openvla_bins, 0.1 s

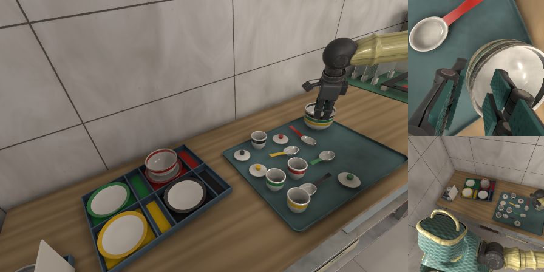R 438 -91 788, 20 63 75, 35 -76 55, 28. Base. Camera 559, -11 -80 -59

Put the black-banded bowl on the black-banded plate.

129 130 130 128 128 128 64 128 128 128
